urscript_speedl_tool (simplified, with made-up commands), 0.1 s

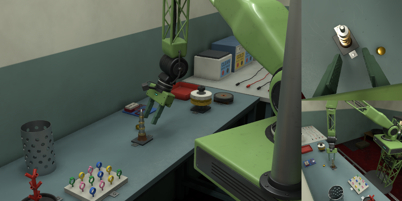R -19 606 1371, -42 90 -12, -59 -16 79, 45. Camera 1483, -1 35 93, 100 2 0

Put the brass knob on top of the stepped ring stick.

speedl(in_tool([-0.033, 0.040, 0.025, 0.38, -0.11, -1.32]), a=5)
rq_move(144)
